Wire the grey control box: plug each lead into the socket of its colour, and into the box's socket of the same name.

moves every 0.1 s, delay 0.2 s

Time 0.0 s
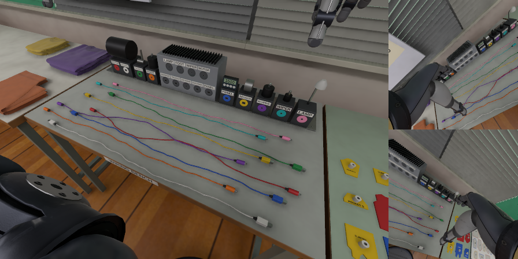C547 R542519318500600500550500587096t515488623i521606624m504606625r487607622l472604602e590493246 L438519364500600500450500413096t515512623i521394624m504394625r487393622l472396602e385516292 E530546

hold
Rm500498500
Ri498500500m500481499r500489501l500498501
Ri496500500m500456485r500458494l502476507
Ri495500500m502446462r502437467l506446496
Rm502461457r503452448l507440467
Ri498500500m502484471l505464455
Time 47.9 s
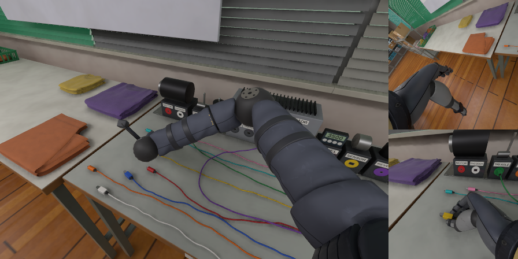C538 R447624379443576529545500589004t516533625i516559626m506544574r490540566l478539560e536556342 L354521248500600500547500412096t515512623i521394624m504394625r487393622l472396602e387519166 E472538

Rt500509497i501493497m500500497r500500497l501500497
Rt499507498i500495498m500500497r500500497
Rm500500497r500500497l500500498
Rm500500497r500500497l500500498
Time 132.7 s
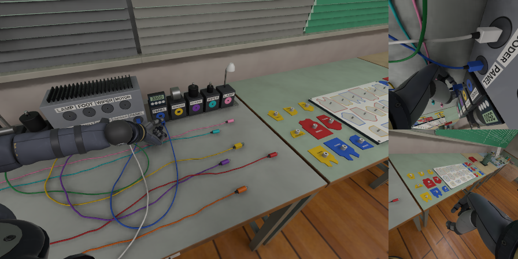C543 R621552286480597516564500576013t515527625i515567626m507543574r490540566l478539560e634552196 L467614383549504587500400505004t515468624i516442626m507456564r490458558l478459552e381570300 E520543

L498500504
L498500504
L499499504
L499499503
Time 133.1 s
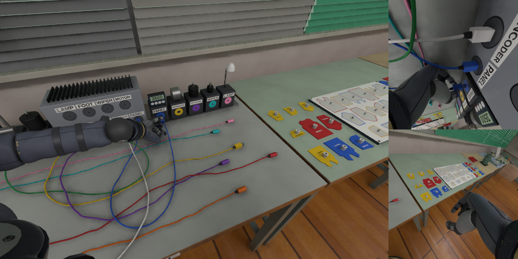C543 R621552286480597516564500576013t515527625i515567626m507543574r490540566l478539560e634552196 L466614385548504587500400505004t515468624i516442626m507456564r490458558l478459552e382570301 E520543

Lt503491498i502510497
Lt503490497i502512496m500500499l500500499
Lt503489497i502513496r500499499
Lt502487496i502514495m500499499
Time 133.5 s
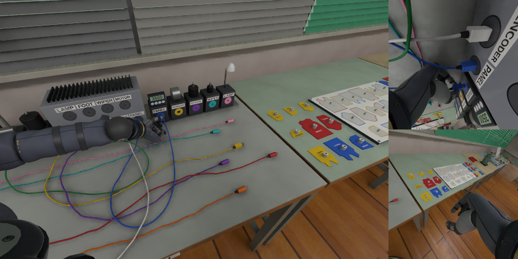C543 R621552286480597516564500576013t515527625i515567626m507543574r490540566l478539560e634552196 L466614386548505587500400505004t515467624i516442626m507456564r490458558l478459552e382570301 E520543

Lt503486496i503516495
Lt503485495i503516494r500500499
Lm500500499
Lt503482494i503520492m500501500
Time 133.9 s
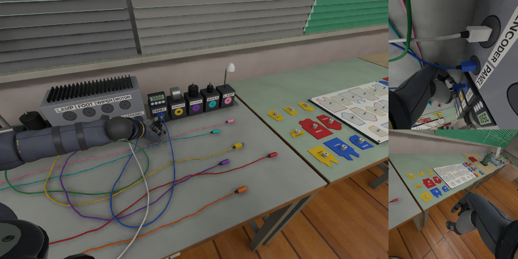C543 R621552286480597516564500576013t515527625i515567626m507543574r490540566l478539560e634552196 L466613386548505587500400505004t515467624i516442626m507455563r490457557l478459551e382570301 E520543

L498499504499500500500t504471487i506531484r500500501
L497499506498500499500t505463481i508538478m500500501
L496499507497499499500m500499500r500500499
L496498507497499499500i509538477
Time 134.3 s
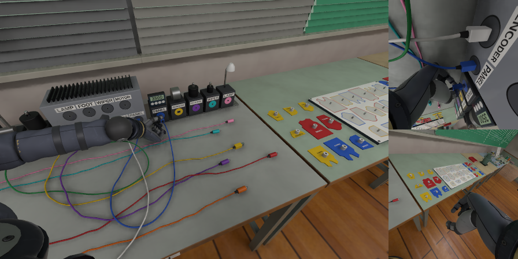C543 R621552286480597516564500576013t515527625i515567626m507543574r490540566l478539560e634552196 L466613386549505587500400506002t515466624i516443626m507456563r490457556l478459551e382570301 E520543

L496498508498499499500t507464482m500500499
L495498510498499499500
L494498511498500499500
L494497512498499499500
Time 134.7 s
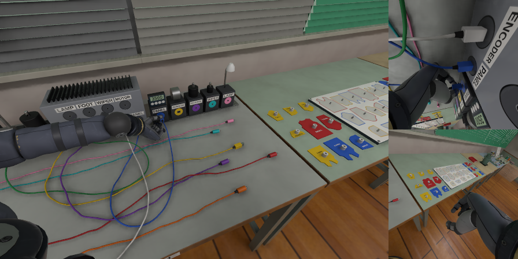C542 R621552287480597516564500576013t515527625i515567626m507543574r490540566l478539560e634552196 L465613388549508587498401510002t514465623i516442626m507455563r490457556l478459551e382570302 E520543

L495497510
L496498509500499500500
Lt509467483l501499500
hold
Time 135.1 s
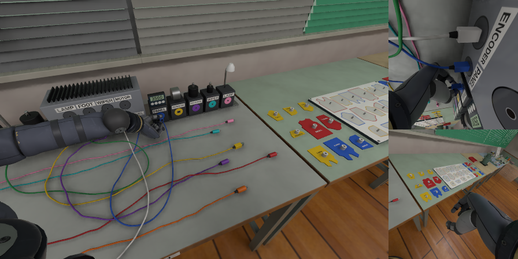C542 R621552287480597517564500576013t515527625i515567626m507543574r490540566l478539560e634552197 L464613389549510587496401514000t513463623i515440626m507455563r490457556l478459551e382569303 E520543

L496499508t507475489i506532485
L497499505t503491497i502512496
L499499502t500501500i500499500l500501500
Lt500502500i500498500
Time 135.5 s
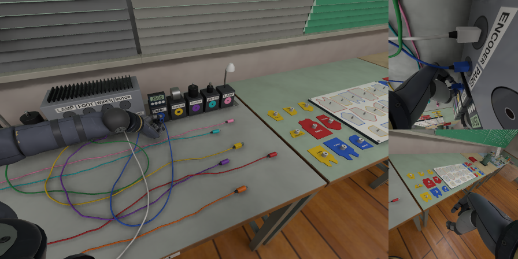C542 R621552287480597516564500576013t515527625i515567626m507543574r490540566l478539560e634552197 L464613389549510587496401514001t513463623i515440627m507455563r490457556l478458551e382569302 E520543

Lt500503500i500498500
L500499500t501504500i500497499
Lt501505501i499497499m500501505r500502504l500501501
R500500499 L501500500t502503501i500499499m500501504r500501504l501502505
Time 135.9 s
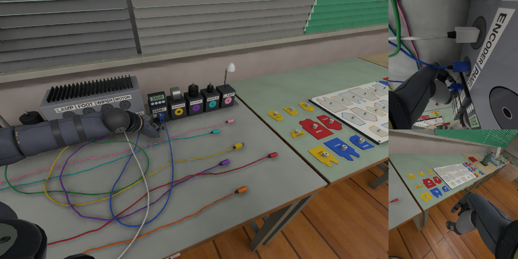C543 R621552286480597516564500576013t515527625i515567626m507543574r490540566l478539560e634552196 L464613389548510587496401513006t512466623i515437627m507455563r490457556l478459551e382569302 E520543

Lm500501507r500500505l501501504
L500500499t501502501i500499500r500501505
L494499492i500499500m499499504r500500503l500500502
L491497486500500501500t501503500i500499500m499499503r500500502
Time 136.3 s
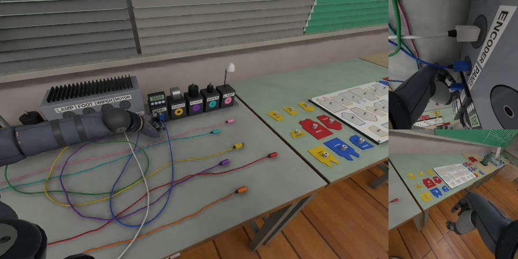C543 R621552286480597516565500576013t515527625i515567626m507543574r490540566l478539560e634552196 L465613389548510587496401513010t514470624i515435626m507457569r490458561l478461555e382569302 E520543

L495489483502502503500m500500502r500500502l500500502
L502482484503505506500m500500502
R500500501 L507481487504508509500m500500502l501500502
L510484489506510512500r500501501
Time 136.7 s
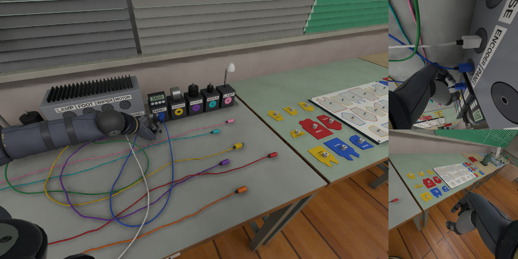C543 R621552286480597516564500576013t515527625i515567626m507543574r490540566l478539560e634552196 L463609383550510586500401512013t515473624i515433626m506456572r490459564l478461557e380567299 E520543

L513488489507511513500
L516489489506511513500l500500501
L519491490506511513500e508501511
L521492490506511514500e509501513
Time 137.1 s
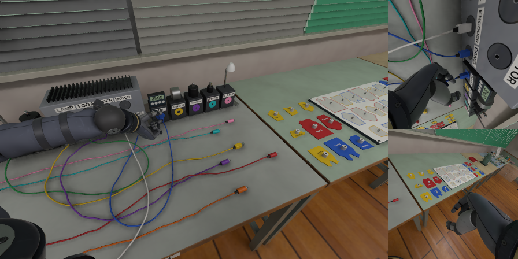C543 R621552287480597516564501576013t515527625i515567626m507543574r490540566l478539560e634552196 L468603378560513579518402502014t515473624i515433626m506456574r490460566l479461559e379565298 E520543

L523494491507511514500
L525495491507511513500
L526497491506511513500
L528498491506511513500
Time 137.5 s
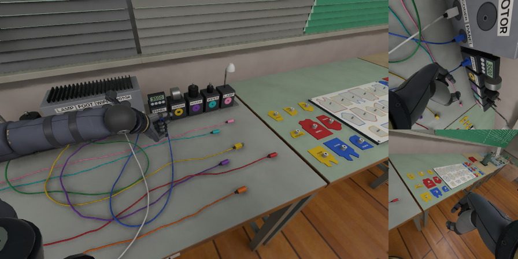C543 R621553286480597516564500576013t515527625i515567626m507543574r490540566l478539560e634552196 L479600373570520568539409486014t515473624i515433626m506456574r490460566l478461559e385567305 E520543

L529499492506511513500
L530500493506511513500
L531501493507511513500
L531503493507511513500e527504521
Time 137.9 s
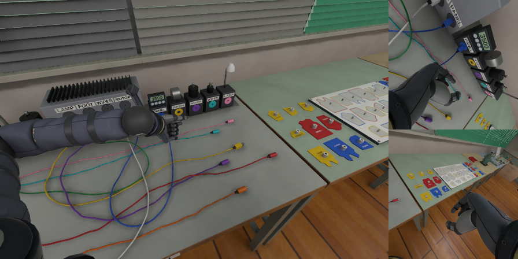C543 R621553286480597516565500576013t515527625i515567626m507543574r490540566l478539560e634552196 L490600369576527559551419472014t515473624i515433626m506456574r490460566l478461559e391570312 E520543

L531503493506510513500e528502521
L531503493506510513500e530502520
L531504494506511513500
L531505495507511513500
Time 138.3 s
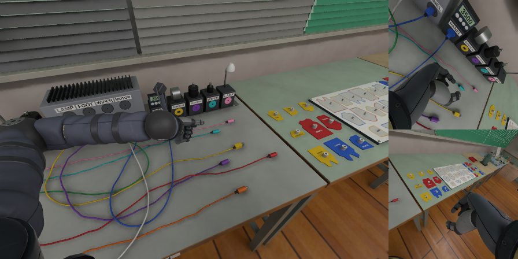C543 R621552286480597516564500576013t515527625i515567626m507543574r490540566l478539560e634552196 L505601365578539549561435454014t515473624i515433626m506456574r490460566l478461559e406572323 E520543

L530506495507511513500
L529506495506511513500
L528506495506511513500
L526506496506511513500
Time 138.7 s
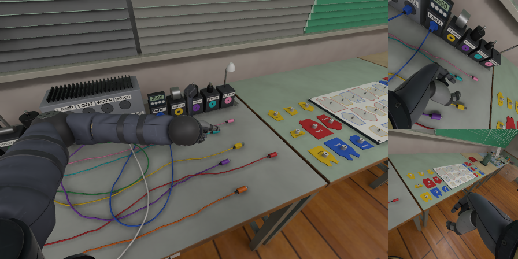C543 R621552286480597516564500576013t515527625i515567626m507543574r490540566l478539560e634552196 L518604363577550540563453438014t515473624i515433626m506456574r490460566l478461559e419573329 E520543

L525506496506511513500
L523506497507511513500
L521506497507510513500
L519506497506510513500
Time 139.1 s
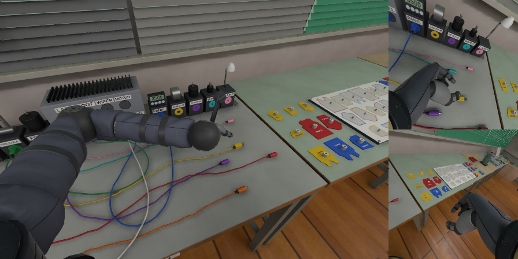C543 R621552286480597516564500576013t515527625i515567626m507543574r490540566l478539560e634552196 L528607361573560534559470425014t515473624i515433626m506456574r490460566l478461559e428572332 E520543

L517506498506511513500
L514507498506511513500
L511506499506510512500
L508506499505509511500
